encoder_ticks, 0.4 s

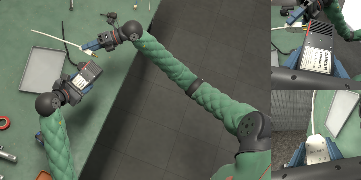R joints 23 38 12 113 -114 71 57, 803 -471 220, 81 45 -37, -16 -43 -89, 49. L joints 64 2 -50 82 -81 75 -54, 764 -310 235, -31 -83 -46, -90 42 -14, 65. Torso joints 582. Camera 512 276 1389, 3 -47 -88, -96 -25 9
2305,2478,2185,3331,750,2859,2695,49,2771,2073,1484,2976,1122,2901,1431,65,582

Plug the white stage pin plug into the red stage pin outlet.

2314,2394,2211,3327,767,2806,2788,39,2724,2070,1526,3003,1150,2859,1492,55,582
